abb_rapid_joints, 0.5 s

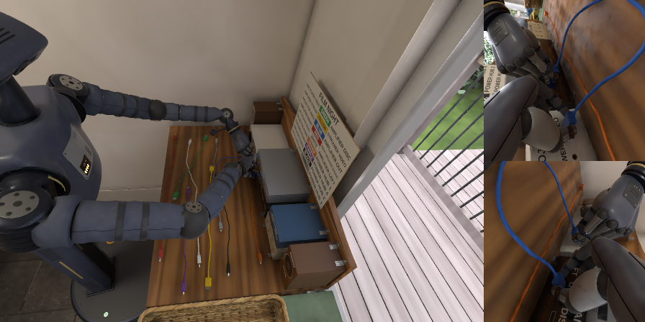R joints 75 9 -105 62 47 -20 -9, 689 56 43, 64 -9 -76, 16 99 2, 5, tips 16 32 124, 16 60 125, 7 45 62, -10 43 56, -22 42 51. L joints 52 24 -43 48 96 -57 -120, 709 170 42, 62 -17 -77, 20 98 -6, 5, tips 16 -32 124, 16 -60 124, 7 -45 62, -10 -43 55, -22 -42 51. Torso joints 707. Base. Camera 375 -559 870, 26 62 -74, 95 -29 9
T_ROB_R: MoveAbsJ [74.7,9.1,-104.9,61.8,46.7,-19.6,-8.7], vmax, fine, tool0;
T_ROB_R: g_MoveTo 5.5;
T_ROB_R: Set_thumb [16.0,32.0,123.7];
T_ROB_R: Set_index [16.2,60.0,124.6];
T_ROB_R: Set_middle [6.6,44.8,62.4];
T_ROB_R: Set_ring [-10.2,43.3,55.6];
T_ROB_R: Set_little [-21.8,41.6,50.9];
T_ROB_L: MoveAbsJ [51.8,24.2,-43.1,48.4,96.2,-56.6,-120.4], vmax, fine, tool0;
T_ROB_L: g_MoveTo 5.2;
T_ROB_L: Set_thumb [15.8,-32.2,123.5];
T_ROB_L: Set_index [16.0,-60.2,124.5];
T_ROB_L: Set_middle [6.6,-44.7,62.2];
T_ROB_L: Set_ring [-10.0,-43.4,55.5];
T_ROB_L: Set_little [-21.9,-41.9,50.7];
Set_torso [707.2];
Set_base [0.0,0.0,0.0];

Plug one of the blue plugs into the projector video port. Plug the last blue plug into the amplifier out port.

T_ROB_R: MoveAbsJ [75.3,8.2,-106.7,58.7,50.2,-17.7,-10.9], vmax, fine, tool0;
T_ROB_R: g_MoveTo 0.0;
T_ROB_R: Set_thumb [17.3,66.2,108.0];
T_ROB_R: Set_index [21.6,27.9,107.6];
T_ROB_R: Set_middle [6.5,45.0,62.4];
T_ROB_R: Set_ring [-10.3,43.6,55.3];
T_ROB_R: Set_little [-21.3,41.3,51.4];
T_ROB_L: MoveAbsJ [52.8,22.9,-42.9,45.6,96.3,-56.6,-122.0], vmax, fine, tool0;
T_ROB_L: g_MoveTo 0.0;
T_ROB_L: Set_thumb [17.2,-50.3,117.5];
T_ROB_L: Set_index [19.0,-42.3,118.5];
T_ROB_L: Set_middle [6.5,-44.8,62.2];
T_ROB_L: Set_ring [-10.2,-43.6,55.2];
T_ROB_L: Set_little [-21.5,-41.9,50.7];
Set_base [0.2,0.0,0.0];
